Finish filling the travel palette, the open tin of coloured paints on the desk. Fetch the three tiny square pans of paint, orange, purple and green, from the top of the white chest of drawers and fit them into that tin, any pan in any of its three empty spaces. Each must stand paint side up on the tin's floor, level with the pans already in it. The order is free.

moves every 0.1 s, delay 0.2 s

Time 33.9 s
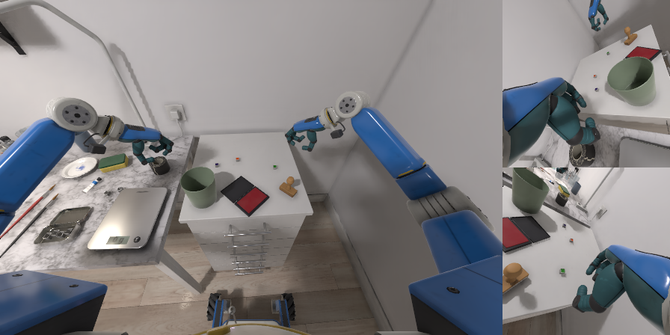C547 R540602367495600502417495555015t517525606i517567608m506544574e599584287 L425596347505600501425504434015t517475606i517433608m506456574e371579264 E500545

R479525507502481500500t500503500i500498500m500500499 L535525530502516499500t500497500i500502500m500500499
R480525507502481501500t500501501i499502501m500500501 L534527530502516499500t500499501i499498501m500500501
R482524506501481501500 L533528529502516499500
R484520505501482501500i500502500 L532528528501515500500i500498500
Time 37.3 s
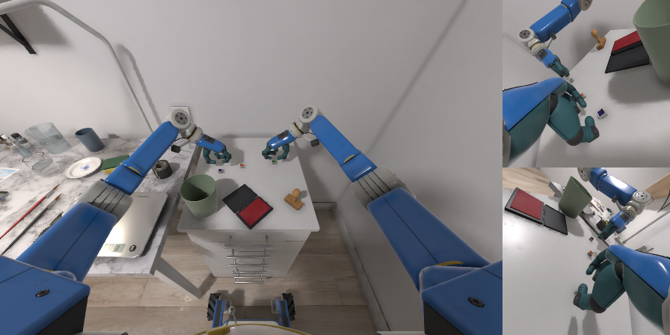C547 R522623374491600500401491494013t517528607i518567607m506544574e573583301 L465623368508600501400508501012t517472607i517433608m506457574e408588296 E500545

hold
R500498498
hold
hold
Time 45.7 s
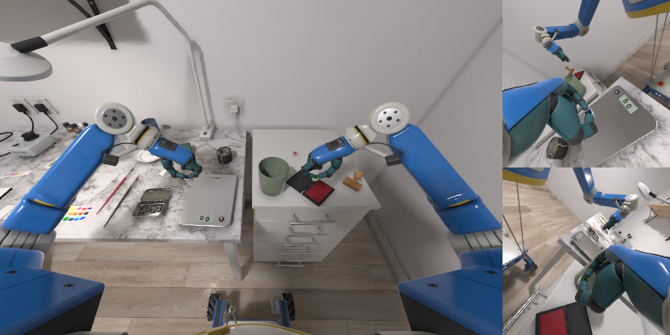C547 R544598326491600500400491501004t518533607i518558609m506545563e609588268 L449598327508600500400508502003t518467607i518441608m506455563e376588272 E500545

L498499499 B495569499
R500499499 B495572500
B496572500
B496574499
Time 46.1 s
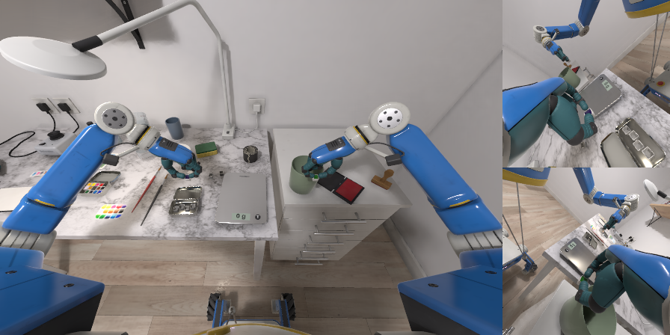C547 R545598326491600500400491502004t518533607i518558609m506545563e608588268 L450598327508600500400508502003t518467607i518441608m506455563e375588272 E500545

B495573499
B495573500
B495573500
B495572500
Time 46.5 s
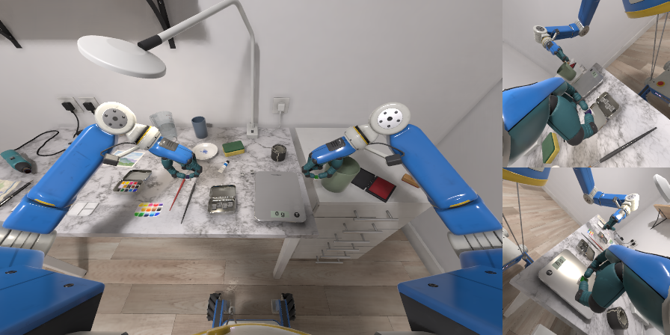C547 R545598326491600500400491502004t518533607i518558609m506545563e613588268 L450598327508600500400508502003t518467607i518441608m506455563e380588272 E500545

B495571499
B496569499
B496567500
B496565500
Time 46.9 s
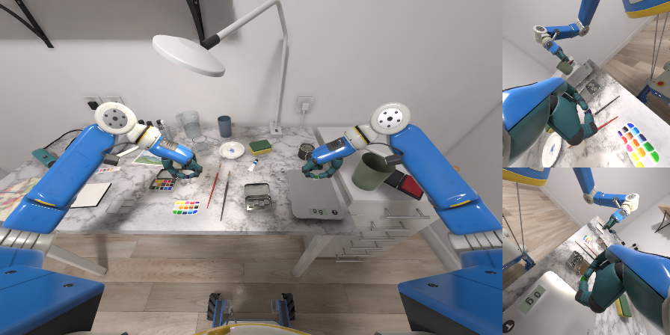C547 R545598326492600500400492502004t518533607i518558609m506545563e613588268 L450598327508600500400508502003t518467607i518441608m506455563e380588272 E500545

B496562499
B496559499
B496555500
B497551500
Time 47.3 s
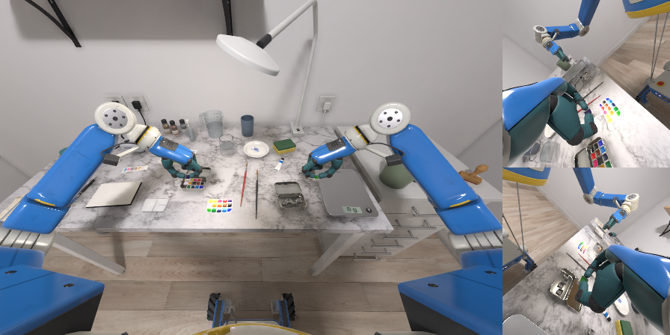C547 R545598326492600500400492502004t518533607i518558609m506545563e613588268 L450598327508600500400508502003t518467607i518441608m506455563e380588272 E500545

B497548500
B497543500
B497539500
B498534499
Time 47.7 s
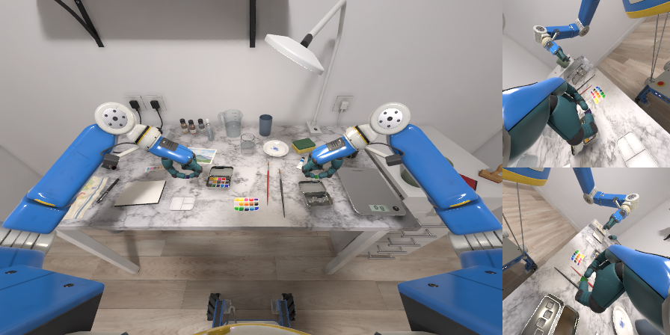C547 R545598326492600500400492502004t518533607i518558609m506545563e611588268 L450598327509600500400509502003t518467607i518441608m506455563e378588272 E500545

B498529499
B499524500
B499519500
B499514500
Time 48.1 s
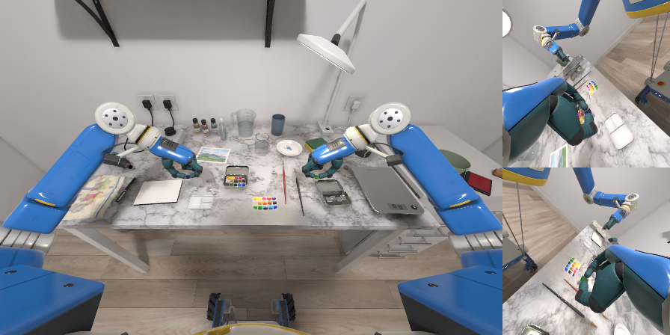C547 R545598326492600500400492502004t518533607i518558609m506545563e614588268 L450598327509600500400509502003t518467607i518441608m506455563e380588272 E500545

B499509500
hold
hold
hold
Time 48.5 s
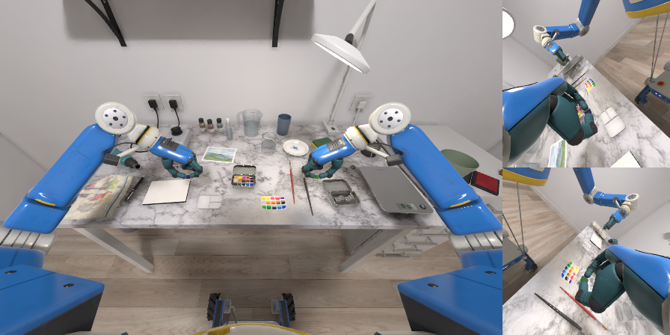C547 R545598326492600500400492502004t518533607i518558609m506545563e614588268 L450598327509600500400509502003t518467607i518441608m506455563e381588272 E500545

L511503504499500500500
L520507510498501501500
L530512516497501501500
L536515520497501501500
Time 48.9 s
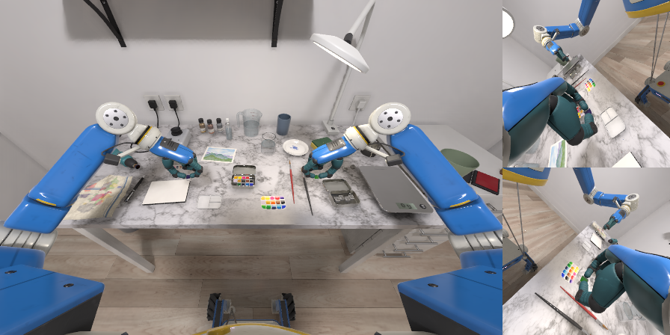C547 R545598326491600500400491502004t518533607i518558609m506545563e613588268 L450598327508600500400508501003t518467607i518441608m506455563e380588273 E500545

L543517523497501500500
L546517524497501500500
L547518524498501500500
L546519524498501501500
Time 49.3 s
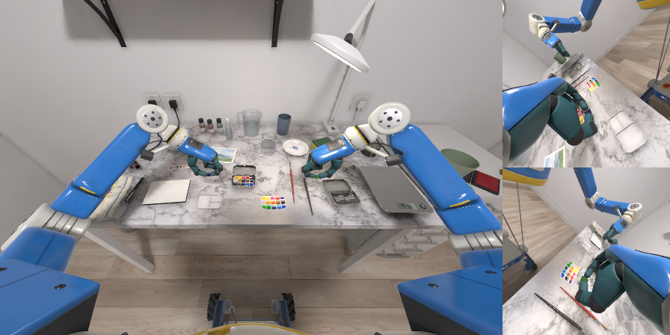C547 R545598326492600500400492502004t518533607i518558609m506545563e613588268 L463604334507600495400507503003t518467607i518441608m506455563e391590284 E500545

L544519523498501501500
L542519522498501500500
L535518519498501500500
L528517515498501501500
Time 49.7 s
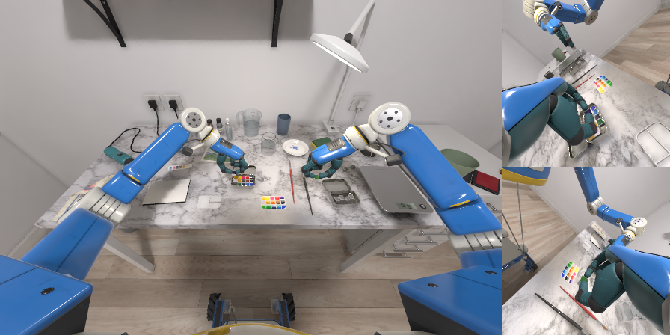C547 R545598326492600500400492502004t518533607i518558609m506545563e613588268 L484613345506599489400506504003t518467607i518441608m506455563e408591295 E500545

L520514511498500501500
L514510507498500500500
L507505504
hold
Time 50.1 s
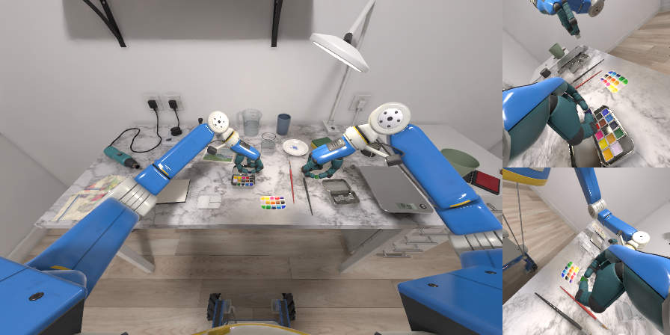C547 R545598326491600500400491502004t518533607i518558609m506545563e613588268 L497620352504599485400505506003t518467607i518441608m506455563e422590301 E500545

hold
Lt501495497
hold
hold
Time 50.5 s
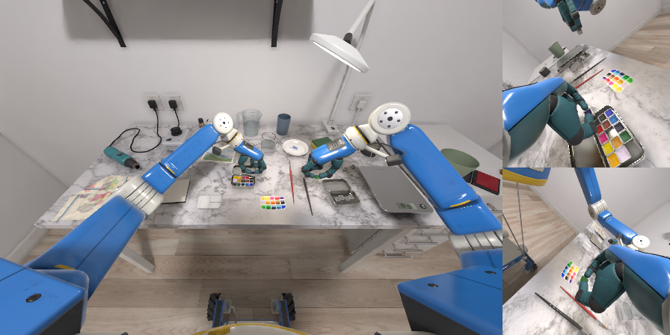C547 R545598326491600500400491502004t518533607i518558609m506545563e613588268 L499622353504599484400505506003t518467607i518441608m506455563e424590301 E500545

hold
L497499499
hold
hold
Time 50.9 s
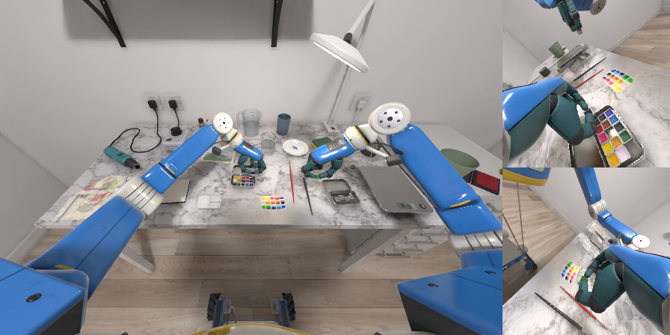C547 R545598326491600500400491502004t518533607i518558609m506545563e613588268 L499622353504599484400505506003t519467607i518442608m506455563e424590301 E500545

L499498499
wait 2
L498504500500502501500
L496509501
L497508501500502501500
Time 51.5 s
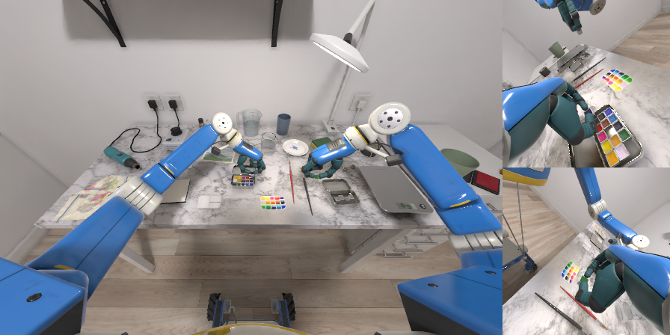C547 R545598326491600500400491502004t518533607i518558609m506545563e613588268 L498622353504599484400505506003t519467607i518442608m506455563e424590301 E500545

L498505500
L501502500
L501501500
L501500500
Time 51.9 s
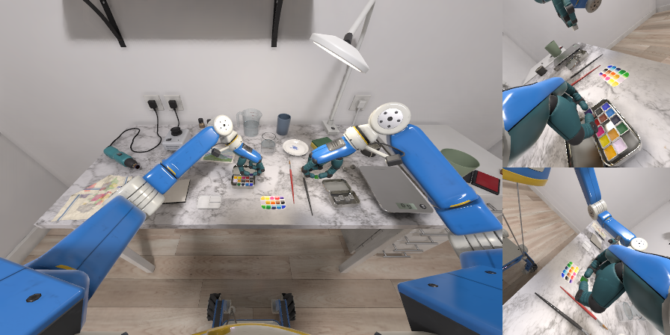C547 R545598326491600500400491502004t518533607i518558609m506545563e613588268 L497626354502599484400504508003t519467607i518442608m506455563e425590301 E500545

hold
hold
hold
L499499499500501500500
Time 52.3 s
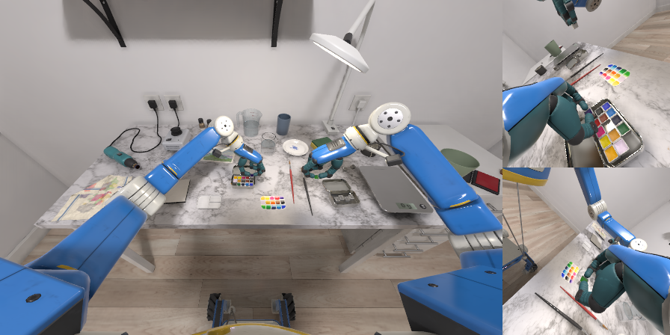C547 R545598326491600500400491502004t518533607i518558609m506545563e613588268 L498626354502599484400504508003t519467607i518442608m506455563e426590301 E500545

L499500499
Rt500505498i502493496 L500501499500501500500
L499501499
L499500499
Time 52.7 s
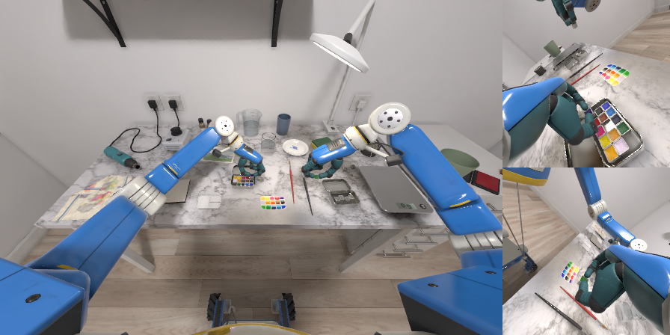C547 R545598326491600500400491502004t518533607i518558609m506545563e613588268 L498627354502599484401504509003t519467607i518442608m506455563e426590302 E500545

hold
hold
Lt500497499i501503498
Lt499500500i500501500
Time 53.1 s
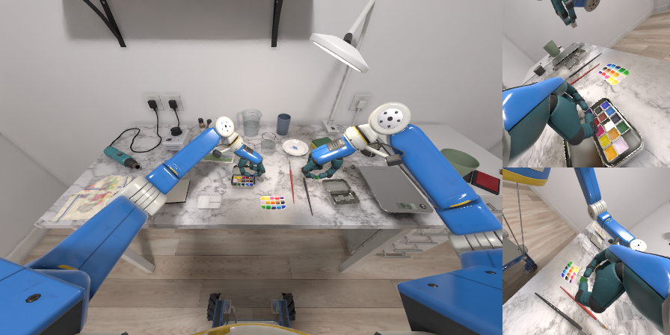C547 R545598326491600500400491502004t518533607i520558608m506545563e613588268 L498627354502599484401504510003t519467607i518442608m506455563e426590302 E500545

Lt500502500i500498500
hold
Li499497500m500500501
Lt500499500m500501505
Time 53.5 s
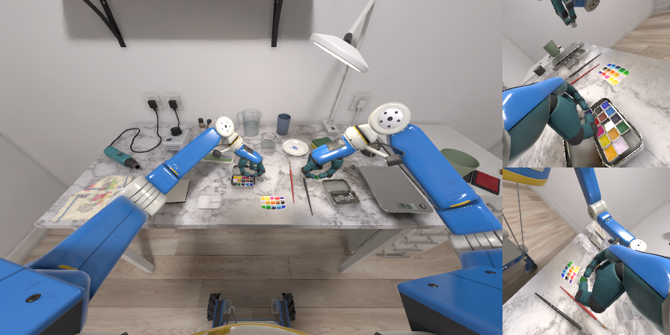C547 R545598326491600500400491502004t518532607i520558608m506545563e613588268 L498627354502599484401504510005t518468607i518441608m506455563e426590302 E500545

L499495499t499498500i500499500m500502507
L499490499501499499500m500501507
L498481498503498499500t499505500i499495500m500500506
L496473497503498499500m500500502
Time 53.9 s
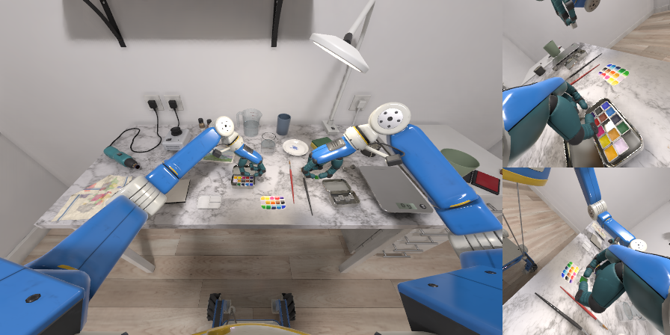C547 R545598326491600500400491502004t518532607i520558608m506545563e613588268 L498627354502599484401504510005t518468607i518439608m506457568e426590302 E500545

R493500500t501506497i500494497 L487469492503499499500m500500502
R483504504499500499500 L474471484503499499500m500499502
R471508508498500499500 L462476478502498499500
R461511511497501499500 L456480475502498499500
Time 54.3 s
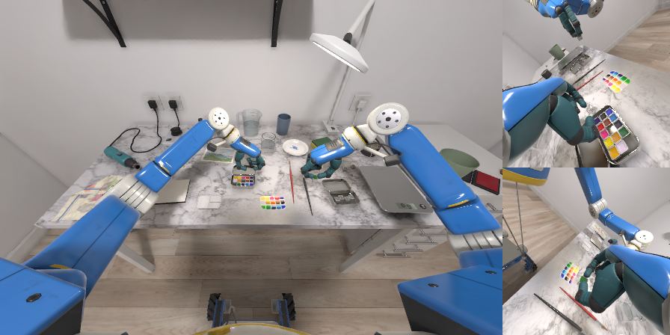C547 R543598326491600500400491502004t518532607i519558608m506545563e612588268 L495616352504599489400505507012t517473607i517434608m506457573e421589301 E500545

R454514512497501499500 L455482474502499499500
R450516514 L455482473502499499500
R449516514498500500500 L456482474502499498500
R448516515498501500500 L455482474502499499500
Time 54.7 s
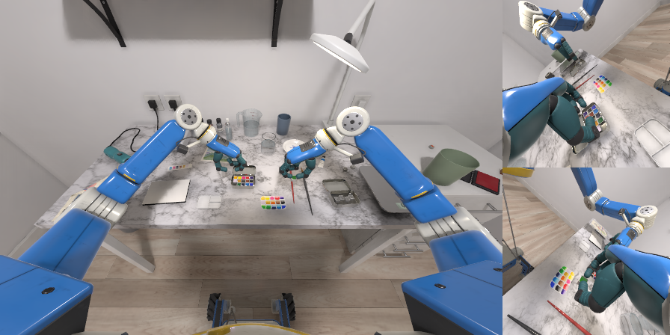C547 R530603330493600496400493503004t518532607i519558608m506545563e604591278 L480609344505600492400506505013t517473607i517433608m506456574e404590293 E500545

R448516515498501499500 L457483475502499499500e465494472
R448517514498501499500 L462485477502499499500
R450517514498501500500 L467487480502498499500
R453517514498501500500 L473489483502498499500
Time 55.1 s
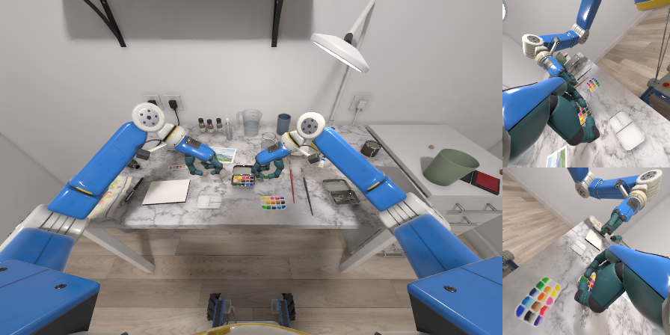C547 R506611338494599492400494504004t518532607i519558608m506545563e589593289 L460601333507600497400508503013t517473607i517433608m506456574e389590282 E500545

R459517512 L482491488
R465516510499500500500 L492495494501500500500
R473514508498500500500
R480511506498501500500
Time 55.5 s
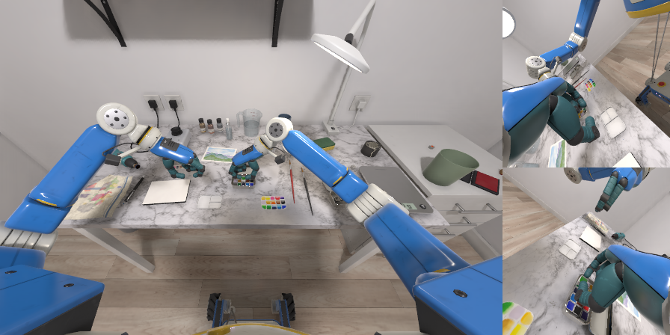C547 R488619344495599488400495504004t518532607i519558608m506545563e573594296 L450598327509600500400509501013t517473607i517433608m506456574e380588272 E500545

R488507504498501500500
hold
hold
hold
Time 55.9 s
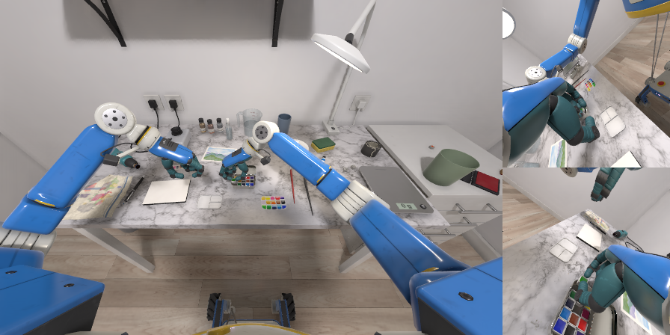C547 R480624346495599485400496505004t518532607i519558608m506545563e564593298 L450598327509600500400509502013t517473607i517433608m506456574e380588272 E500545

hold
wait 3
L502498499
hold
hold
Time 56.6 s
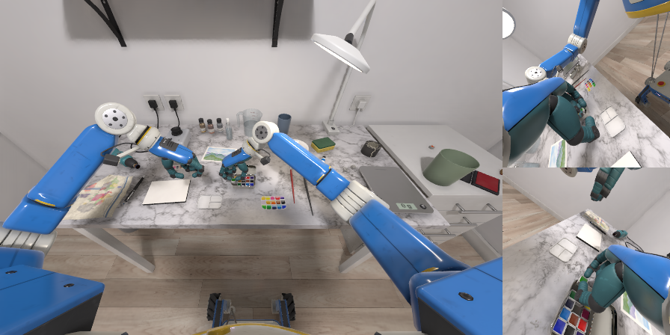C547 R480624346495599485400496505004t518532607i519558608m506545563e564593299 L450598327509600500400509502013t517473607i517433608m506456574e380588272 E500545

L501499499
hold
R501499499
R503502500499498498500
R505504501497497497500
R504504501497497498500
R502503499
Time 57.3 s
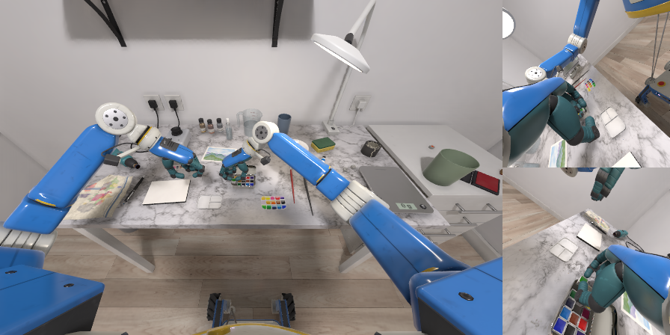C547 R481624346496599484400497504004t518532607i519558608m506545563e563593299 L450598327509600500400509502013t517473607i517433608m506456574e380588272 E500545

R500502498t500507496
R499501497
R499500498
hold
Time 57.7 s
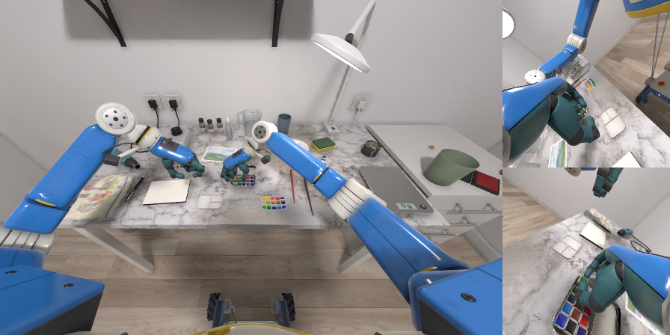C547 R481626346498598482400498502004t518532607i519558608m506545563e562592299 L450598327509600500400509502013t517473607i517433608m506456574e380588272 E500545

hold
hold
R501500499
hold
R501501499
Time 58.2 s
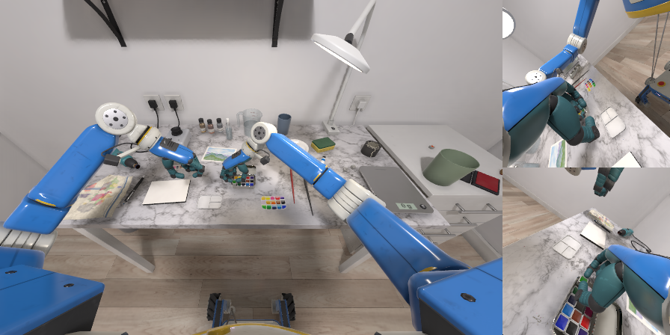C547 R481627346498598482400498502004t518533607i519558608m506545563e562593299 L450598327509600500400509502013t517473607i517433608m506456574e380588272 E500545

hold
R501500499
hold
hold
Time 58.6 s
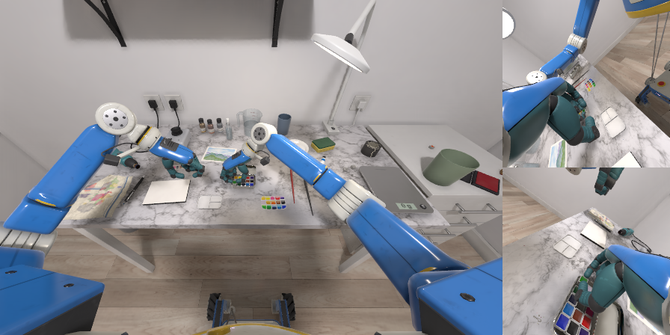C547 R481627346498598482400498502004t518533607i519558608m506545563e562593299 L450598327509600500400509502013t517473607i517433608m506456574e380588272 E500545

hold
Rt500503498i501497498
Rt500499500i500499500
Rt500498500i500502500
hold
Ri499504500m500500501
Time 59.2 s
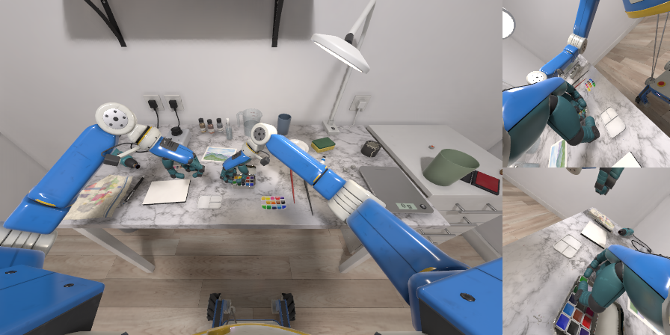C547 R481628346498598482400498502004t518533607i519558608m506545563e562593299 L450598327509600500400509502013t517473607i517433608m506456574e380588272 E500545

Rt499501500i499502500m500499506
R501495499501500500500
R501489499502500501500i500500499m500500506
R502481498503500501500t500496499i500505499m500500506
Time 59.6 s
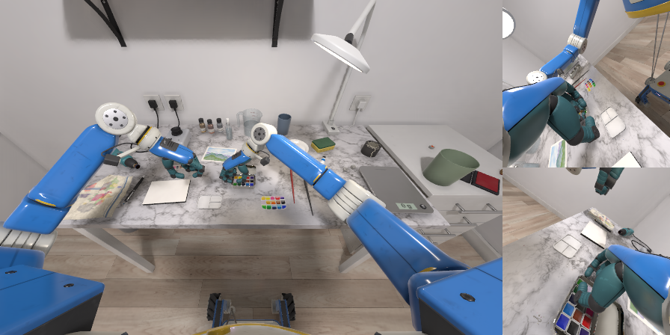C547 R481628346498598482400498502007t518531607i518561608m506544564e562593299 L450598327509600500400509502013t517473607i517433608m506456574e380588272 E500545

R504473497503500501500m500500502
R514470494503500501500i499504500m500500502
R530473490503500501500m500500502
R543478487502500501500m500500503
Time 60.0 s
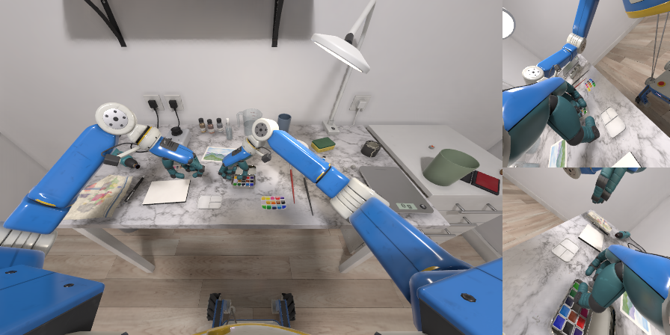C547 R481621346497599485400497502011t517529606i518565608m506544572e564592300 L450598327509600500400509502013t517473607i517433608m506456574e380588272 E500545

R549482485502500501500
R550484484502500501500
R550485483502500501500
R550485484503500501500
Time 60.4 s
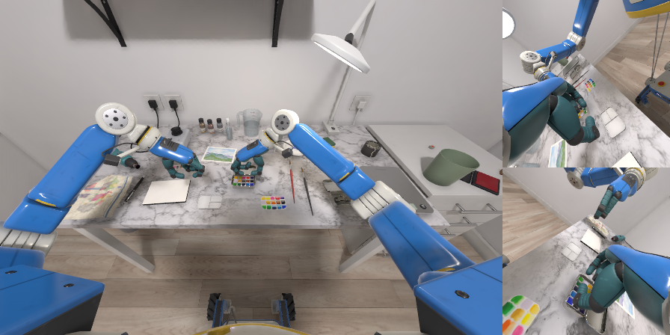C547 R496612341496599489400496502013t518528606i517567608m506544574e578592295 L450598327509600500400509502013t517473607i517433608m506456574e380588272 E500545

R550485484503500501500
R550485484502500501500
R549485484502500501500
R547486485502500501500
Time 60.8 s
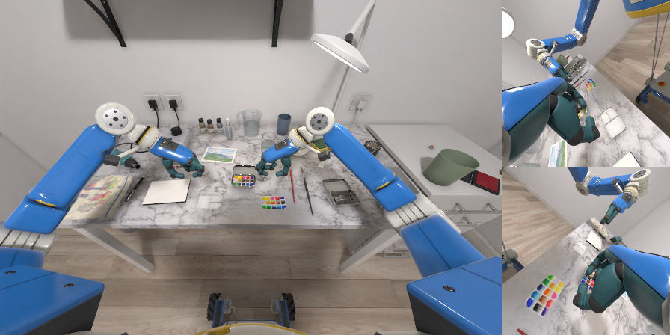C547 R516606335494600494400494502013t518528606i517567608m506544574e594592286 L450598327509600500400509502013t517473607i517433608m506456574e380588272 E500545

R544486486502500501500
R537488488502499501500
R530490490502499501500
R521493492502500500500
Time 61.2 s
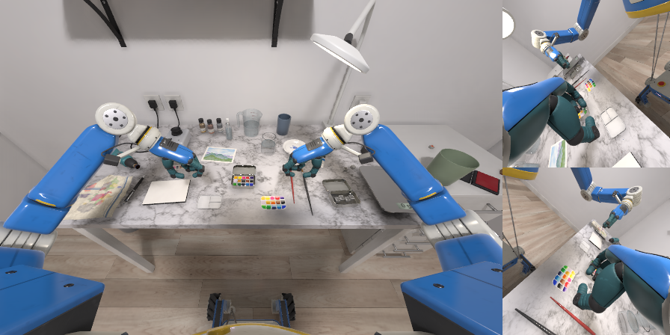C547 R536600329492600498400492502013t518528606i517567608m506544574e607590275 L450598327509600500400509502013t517473607i517433608m506456574e380588272 E500545

R510496496
R503498499500500500500
R500499500
hold
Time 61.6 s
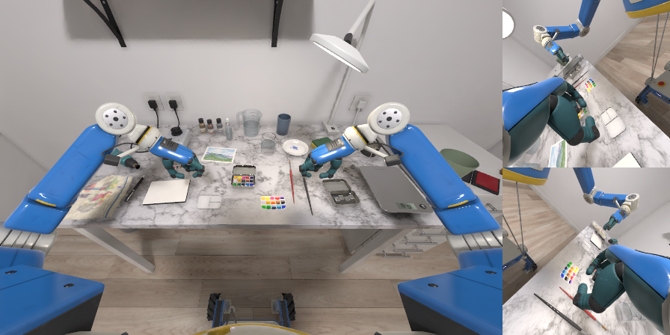C547 R544598326492600501400492502013t518528606i517567608m506544574e612589269 L450598327509600500400509502013t517473607i517433608m506456574e379588272 E500545

hold
hold
B500499500
B500495501
B500488503
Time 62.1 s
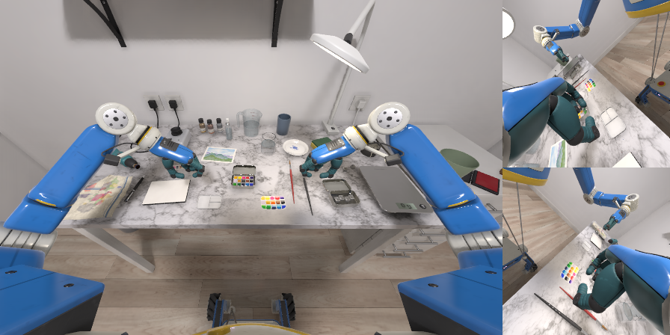C547 R545598326492600500400492501013t518528606i517567608m506544574e612589269 L450598327509600500400509502013t517473607i517433608m506456574e380588272 E500545

B499481504
B499474505
B499468506
B500463507
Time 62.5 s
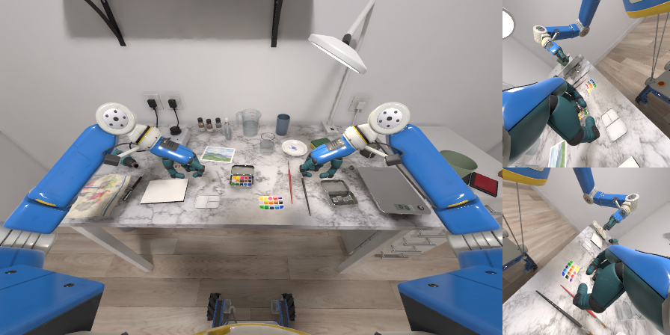C547 R545597326492600500400492501013t518528606i517567608m506544574e614589268 L451598327509600500400509502013t517473607i517433608m506456574e381588272 E500545

B500458508
B499453509
B499447511
B499443511
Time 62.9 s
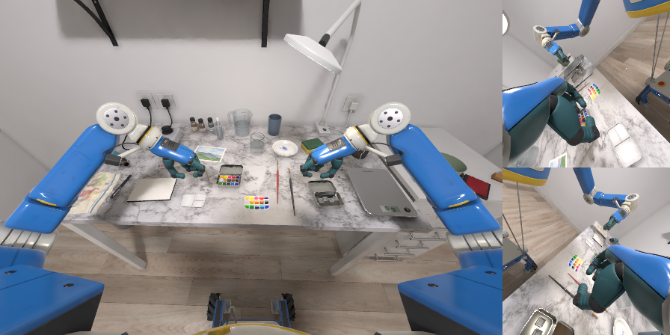C547 R545598326492600500400492502013t518528606i517567608m506544574e616589269 L451598327509600500400509502013t517473607i517433608m506456574e383588272 E500545

B499440512
B499436513
B499433513
B499431513
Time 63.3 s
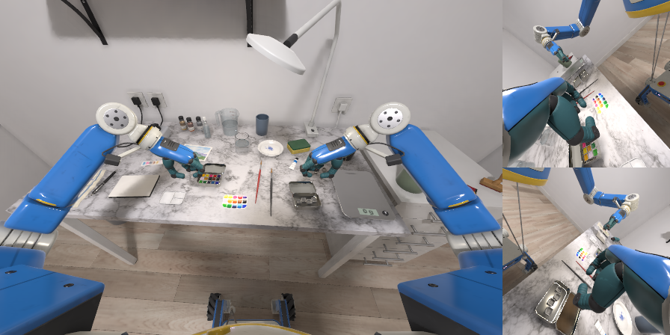C547 R545598326492600500400492501013t518528606i517567608m506544574e613589269 L451598327509600500400509502013t517473607i517433608m506456574e380588272 E500545

B499430514
B499428514
B499428514
B499427514
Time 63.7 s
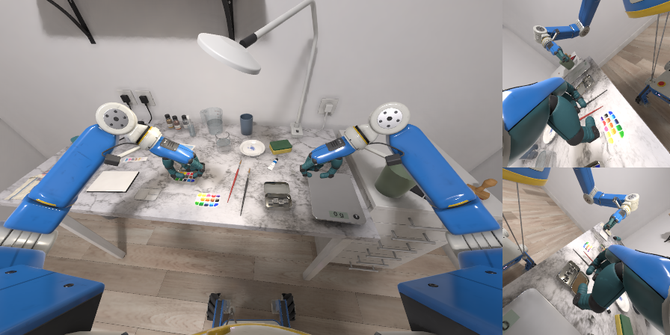C547 R545598326492600500400492501013t518528606i517567608m506544574e617589269 L451598327509600500400509502013t517473607i517433608m506456574e384588271 E500545

B499428514
B499429514
B499431513
B499434513
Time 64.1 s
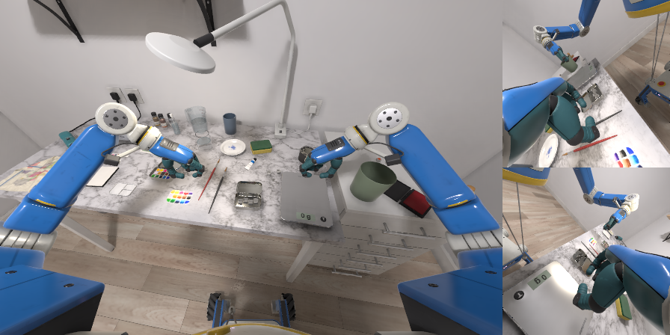C547 R545598326492600500400492501013t518528606i517567608m506544574e613589269 L450598327509600500400509502013t517473607i517433608m506456574e380588272 E500545

B499437513
B499440512
B499444511
B499449510
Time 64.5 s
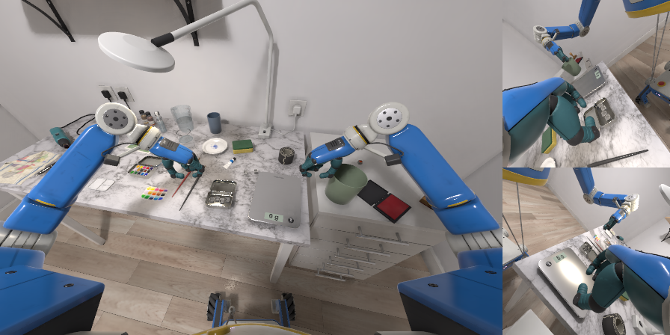C547 R544598326491600500400491501013t518528606i517567608m506544574e615589269 L450598327508600500400508502013t517473607i517433608m506456574e382588272 E500545

B499453509
B499459508
B499464507
B499470506
